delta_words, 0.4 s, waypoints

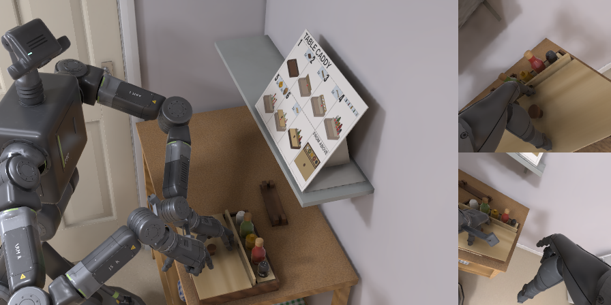R -79 1218 993, -6 100 8, 99 5 11, 72, tips 15 -12 123, 16 105 124, 7 44 74, -10 40 66, -21 39 60. L -23 1405 1212, 3 100 1, -95 3 -31, 96, tips 15 13 123, 24 -102 126, 6 -106 125, -10 -40 66, -22 -39 60. Base. Camera 1468, 1 64 77, 100 -2 0

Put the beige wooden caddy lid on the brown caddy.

R right 0 close 1t500500500i500500500m500500500r500500500l500500499 L left 9 up 64 away 8 cw 1 close 1t500500501i500497499m500500500r500500500l500500500 B500500500
